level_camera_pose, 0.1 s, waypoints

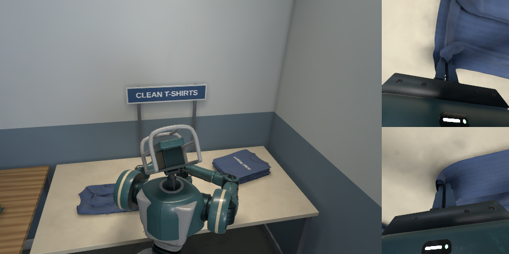R -13 1186 1393, 0 100 1, -98 0 -18, 4. L -43 1184 1572, 0 100 3, -98 1 -19, 4. Base. Camera 2045, 2 46 89, 100 -3 0
R497796598500600501402500482004 L489796643500600503402501481004 B500500500

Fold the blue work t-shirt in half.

R489784598500600500402500482002 L482784643500600504402500481001
